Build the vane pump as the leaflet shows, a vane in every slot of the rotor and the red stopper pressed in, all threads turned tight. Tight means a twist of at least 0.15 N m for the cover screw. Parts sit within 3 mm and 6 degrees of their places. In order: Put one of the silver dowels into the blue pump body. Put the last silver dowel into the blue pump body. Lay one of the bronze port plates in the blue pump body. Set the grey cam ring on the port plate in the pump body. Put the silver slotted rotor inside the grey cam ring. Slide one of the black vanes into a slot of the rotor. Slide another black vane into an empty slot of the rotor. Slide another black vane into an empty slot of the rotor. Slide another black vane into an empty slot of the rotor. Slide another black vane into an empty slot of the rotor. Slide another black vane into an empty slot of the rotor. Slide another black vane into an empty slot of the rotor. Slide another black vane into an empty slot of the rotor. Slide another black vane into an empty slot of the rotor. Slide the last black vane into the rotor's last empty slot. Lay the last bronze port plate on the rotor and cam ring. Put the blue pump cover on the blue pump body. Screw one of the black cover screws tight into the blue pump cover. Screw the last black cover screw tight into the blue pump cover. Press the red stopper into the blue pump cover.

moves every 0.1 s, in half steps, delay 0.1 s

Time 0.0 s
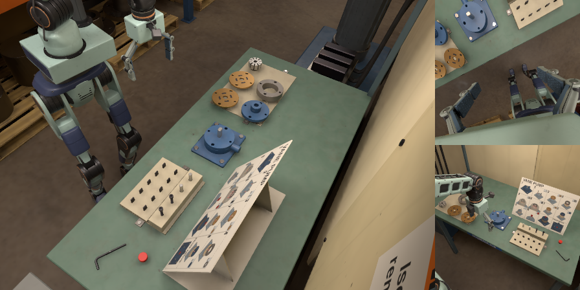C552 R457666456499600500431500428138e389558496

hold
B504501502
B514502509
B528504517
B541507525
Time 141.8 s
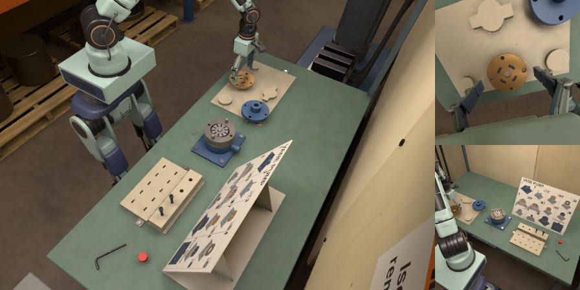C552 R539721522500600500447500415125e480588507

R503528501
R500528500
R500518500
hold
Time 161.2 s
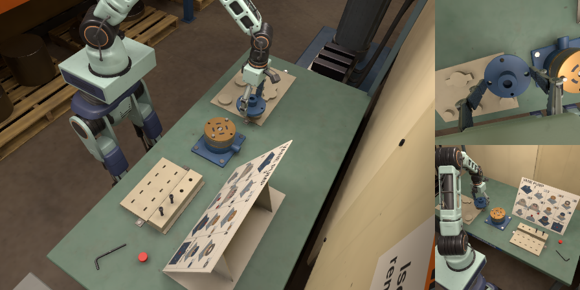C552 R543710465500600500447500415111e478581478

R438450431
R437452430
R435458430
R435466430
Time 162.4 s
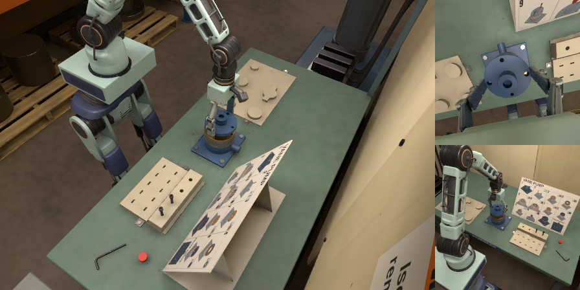C552 R515703435499600500447500415111e461570465

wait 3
R500492500
hold
hold
R498496501
R500498500
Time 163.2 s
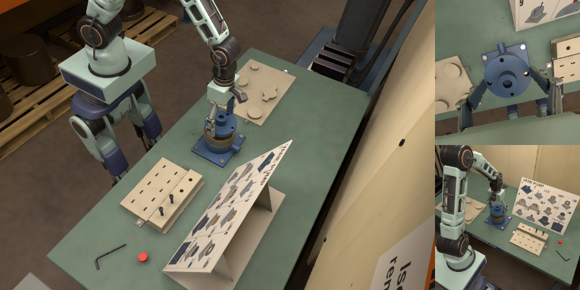C552 R515703435500600500447500415111e461570465

R500504500
R500510500
R498510501
R498506501
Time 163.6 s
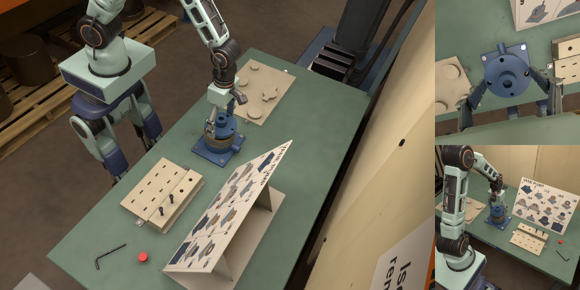C552 R515706435500600500447500415111e463571465

hold
hold
R499492503
R500480500
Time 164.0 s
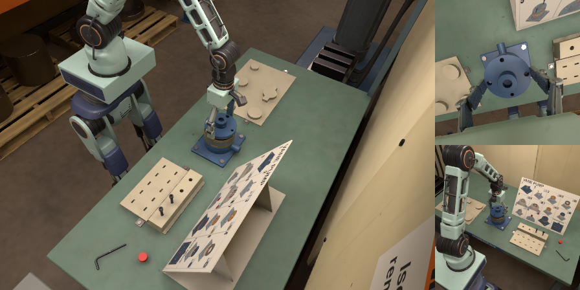C552 R515706435500600501446501416111e463571464

R512474493
R524476485
R536486476
R541492474
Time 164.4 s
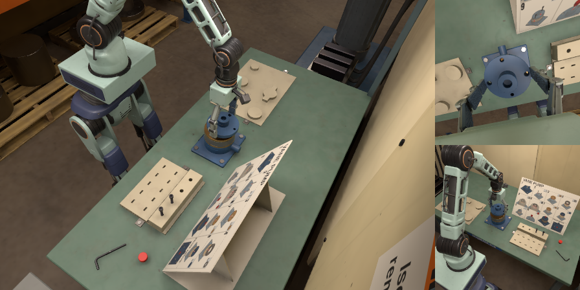C552 R518703433499600500447500415111e465572464

R535492478
R523492487e517512500
R509492495e508506504
hold
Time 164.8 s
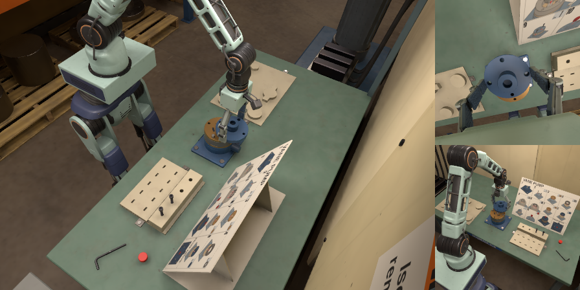C552 R525703428499600500447500415111e469575463

hold
R500490500
hold
hold
hold
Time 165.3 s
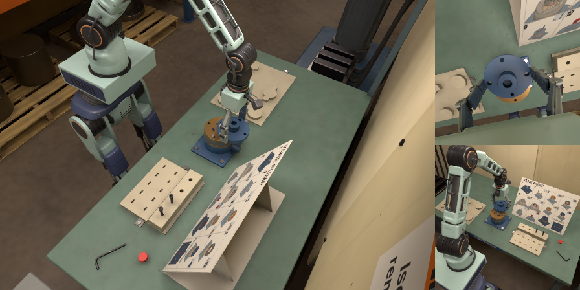C552 R525703428500600500447500415111e468575463

hold
R486492509
R472492517
R460492524
R457490527
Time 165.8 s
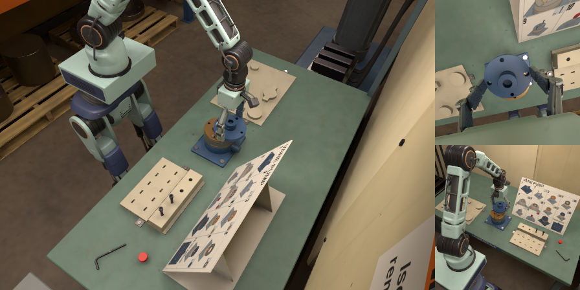C552 R521703431500600500447500415111e467574464

R464490524
R474492516
R488494507
hold
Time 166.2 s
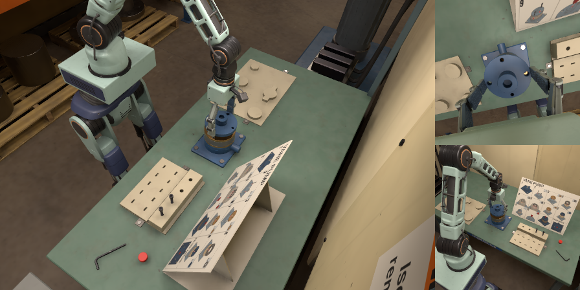C552 R514703435500600500447500415111e461570466

hold
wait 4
R498494501
R498498501
R498506501
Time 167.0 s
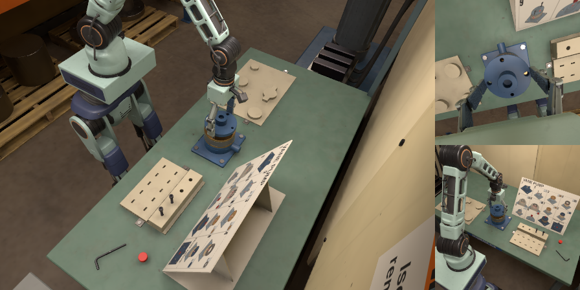C552 R514703435500600500447500415111e462570466

R498510501
R498510501
R498506501
hold
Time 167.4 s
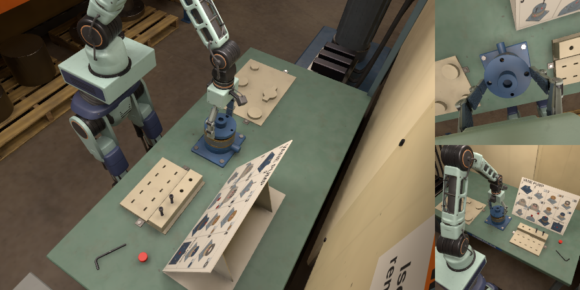C552 R514707435500600500447500415111e463571465

hold
hold
R500492500
hold
R500498500
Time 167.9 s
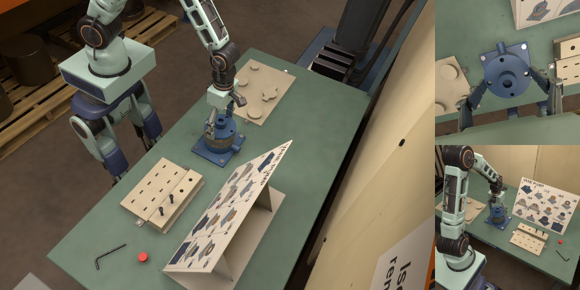C552 R514708435499600500447500415111e464572465

R500502500
hold
hold
R498502501500500500514
hold
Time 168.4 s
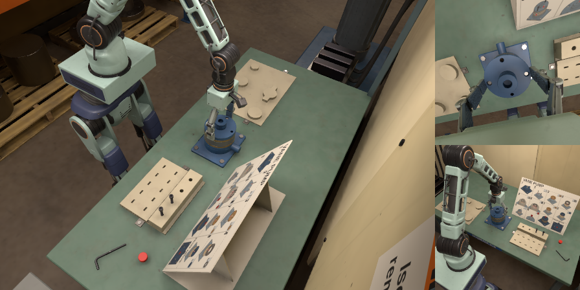C552 R514708435500600500447500415111e465572465

hold
hold
hold
hold
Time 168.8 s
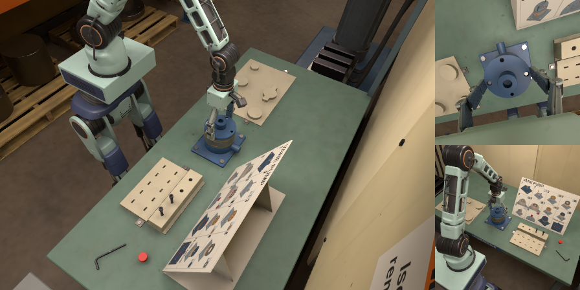C552 R514708435500600500447500415112e465572465

hold
hold
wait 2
R500486500500500500460
R499468498500500500460
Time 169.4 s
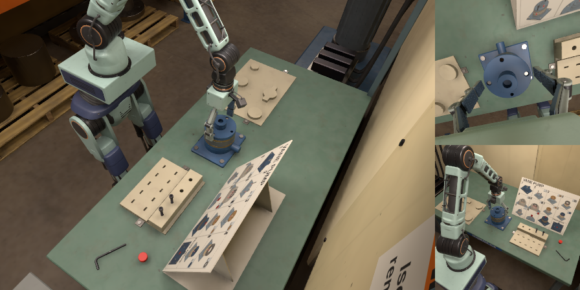C552 R514709435500600500447500415125e465572465

R496440491500494500460
R490422480500488500460
R480428465500480500460
R471446451501472502460
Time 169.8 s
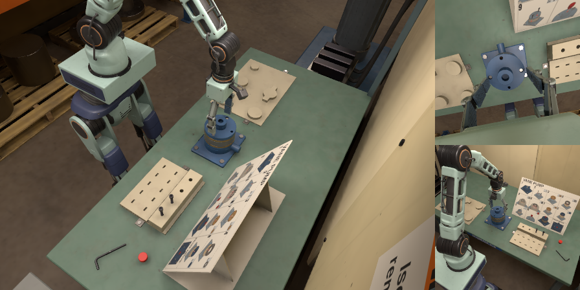C552 R513697433500600500451500413090e457567466

R467468442501466502460
R465486436500462500465
R465500434500462500500
R465506436500462500500
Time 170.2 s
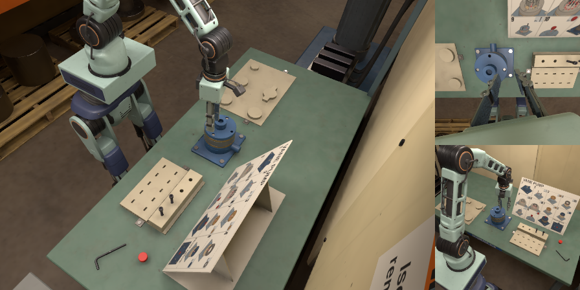C552 R506689421500600500474500403032e451565463

R465508434498462501500
R463508435498462501500
R463508435498462501500
R465508434500462500500
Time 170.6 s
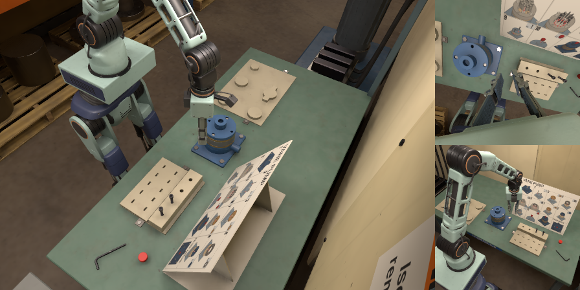C552 R498691405500600501506501400026e449567454

R465508434500462500500
R465508434498460501500
R464508437498462501500
R465508434498462501500
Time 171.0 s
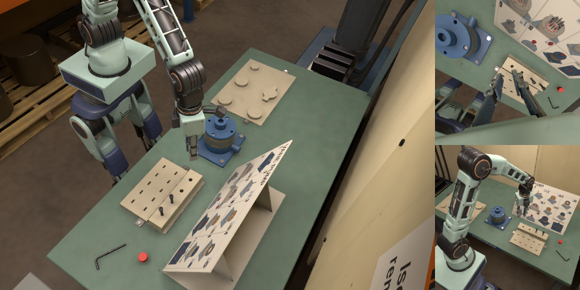C552 R491692393500600501531501405026e447569447

R464510437500462500500
R464512437500462500500
R467520440498464501500
R471526445498468501500
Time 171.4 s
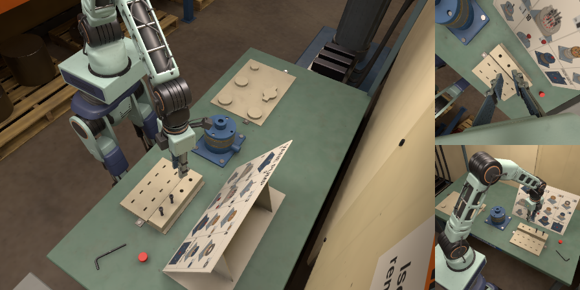C552 R482695377500600501560501420026e444574435

R478536457500476500500
R485544471500484500500
R493538486497492499500
R497526497
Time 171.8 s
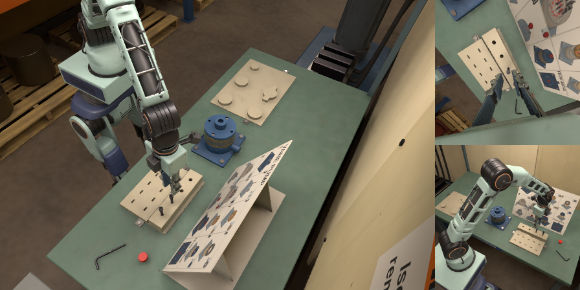C552 R478703369499600502572502431026e444579428

R498512501
hold
hold
hold
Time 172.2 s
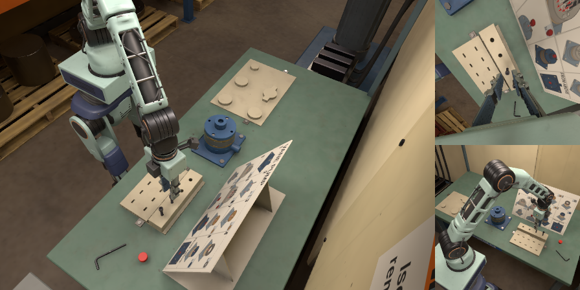C552 R477706369500600501572500431026e444579428

hold
R500510500
R501520502
R501526502
R502526499
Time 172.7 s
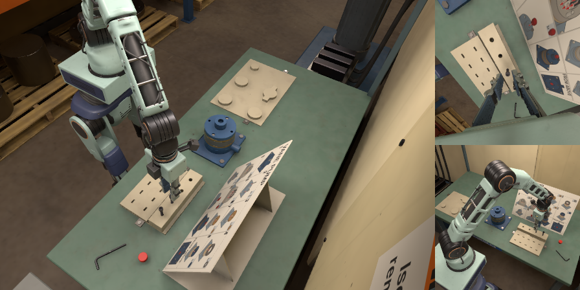C552 R477709369500600501572501431026e445581426

R501518497
R500506500
hold
R500498500500500500474
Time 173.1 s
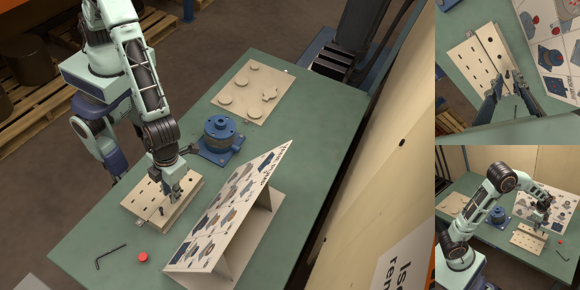C552 R478711369500600501572500431026e445582425

hold
hold
hold
hold
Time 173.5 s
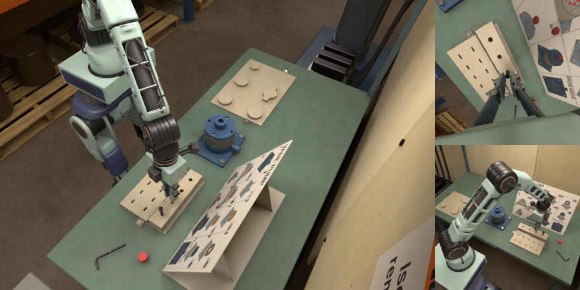C552 R478711369500600501572501431012e445582425

hold
hold
hold
R500486500e504494509
R500470500
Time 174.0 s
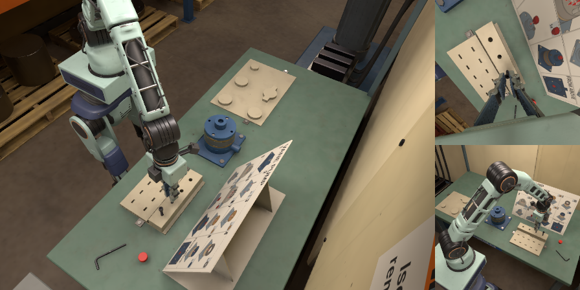C552 R478711369500600501572501431012e445582425

R501450502
R503436503500498500500
R513432517501490502500
R523434532501480502500
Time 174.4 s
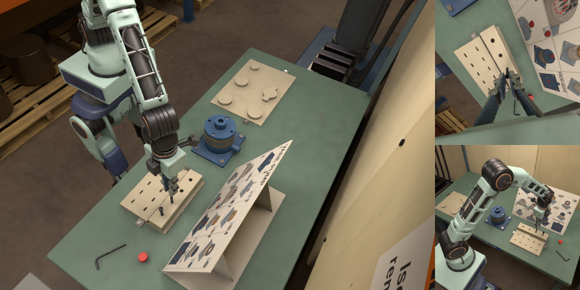C552 R478699369500600500573500432012e443576432

R532446546501472502500
R539458554502466499500
R545468558502462499500
R543476559500462500500
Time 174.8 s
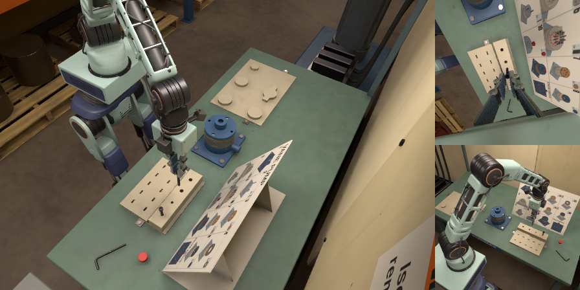C552 R485689378500600500585501447012e442571438

R543480559500464500500
R544480560502464499500
R543480559503464501500
R543480559501462502500
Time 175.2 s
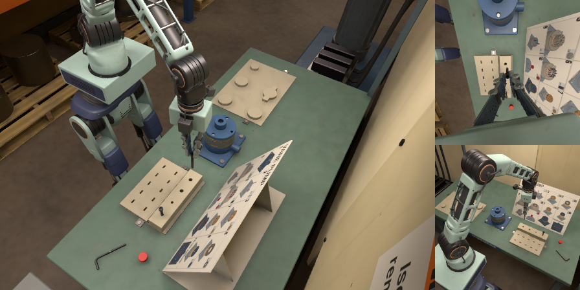C552 R494684391500600500596501473012e442568445

R544480560500462500500
R544480560502462499500
R543480559502464499500
R545480558502464499500
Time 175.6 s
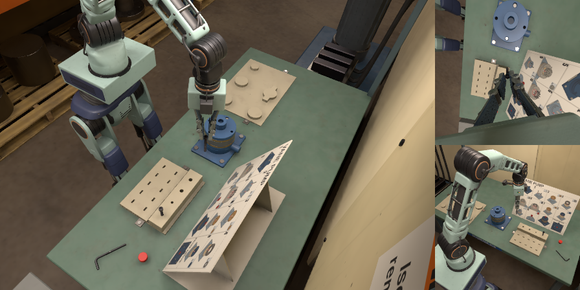C552 R505679405499600501600501505012e443566450

R544480560500462500500
R543480559500464500500
R543482559500464500500
R543486557502464499500
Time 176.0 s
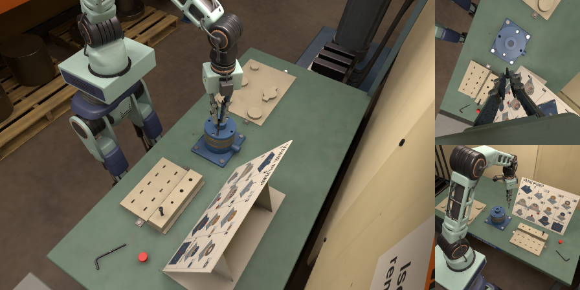C552 R514675418499600500595501532012e445566454

R538494550502468499500
R531504544502472499500
R525516531500480500500
R516526520499488498500
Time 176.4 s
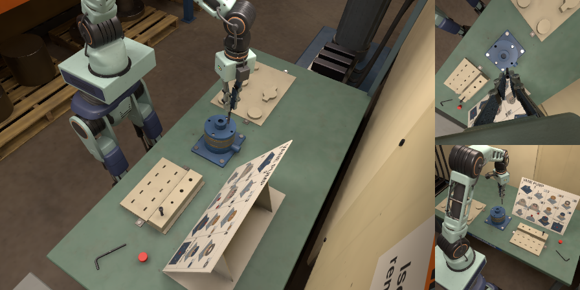C552 R521674428499600501586501551012e447566454

R508526510501494497500
R501520504
R498512501500500500500
hold
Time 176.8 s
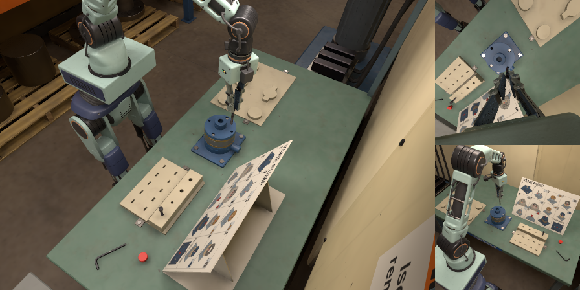C552 R524679430499600501583500556012e450568453

hold
hold
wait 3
R504512494
R508526488
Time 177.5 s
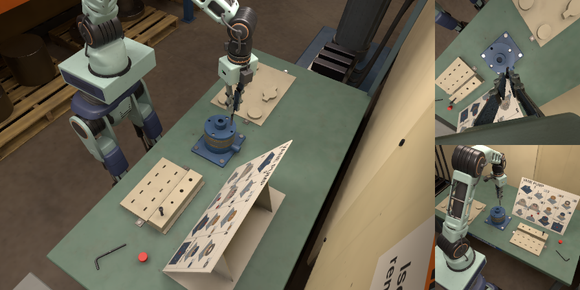C552 R524681430499600500583500556012e450568452

R507528491
R501522497
R498520501
R500520500
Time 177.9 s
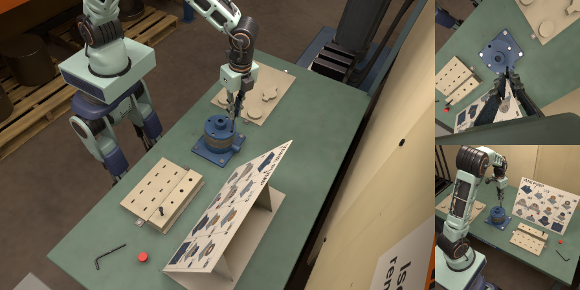C552 R524686429499600500583500556012e453570450

R500516500
R500512500
R500506500
R500502500
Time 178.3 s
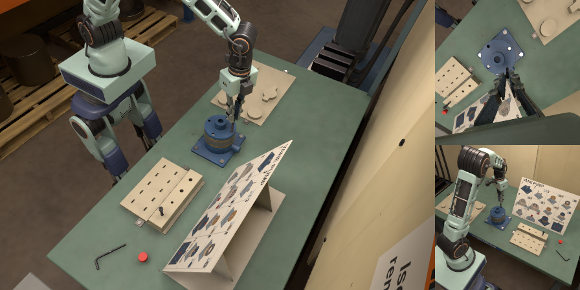C552 R524689429499600501583500556012e454571450

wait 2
R500510500
R500522500
R498532501
R498538501
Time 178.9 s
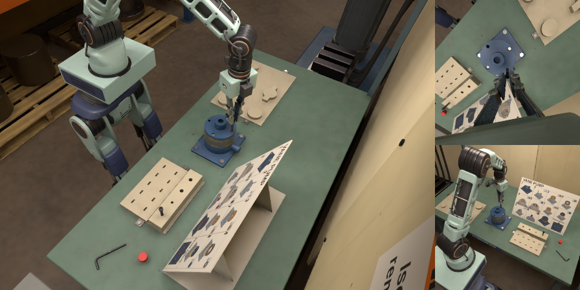C552 R524691429499600501583500556012e455572449

R498542501
R500540500
R500528500
R500518500
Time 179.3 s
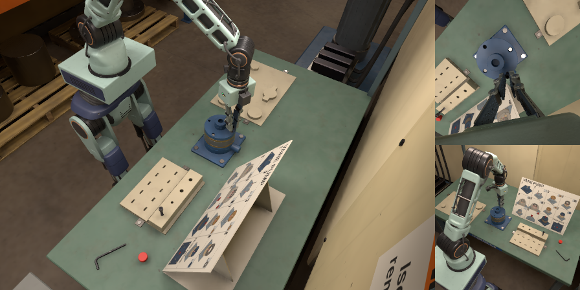C552 R524700429499600501583500556012e458575446

hold
hold
R500504500500524500500
R500504500500552500500
